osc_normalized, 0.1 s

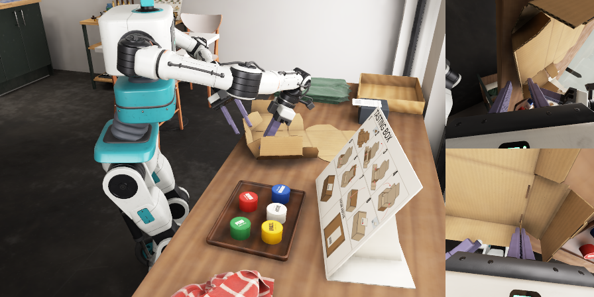R 436 -126 50, -43 -4 -90, 2 -100 4, 2. L 380 1 65, 40 -62 -68, 85 -3 53, 44. Base. Camera 224 -1336 685, 5 88 -47, 100 -7 -1

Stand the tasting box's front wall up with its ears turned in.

[0.000, 0.000, 0.000, 0.000, 0.000, 0.000, 1.00, 0.028, -0.041, -0.050, 0.000, 0.000, 0.000, 0.31, 0.000, 0.000, 0.000]
